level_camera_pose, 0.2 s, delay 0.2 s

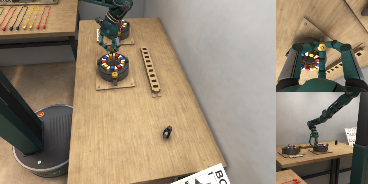R -112 581 748, 0 100 -1, 95 0 30, 22, tips 0 -18 151, 17 10 151, -17 10 151. Base. Camera 665, 4 78 62, 100 -5 0
R472645437500600499595500530022t500500500i500500500m500500500 B500500500

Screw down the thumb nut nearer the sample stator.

R473645437500600500581500442007t500517491i480488488m521488488
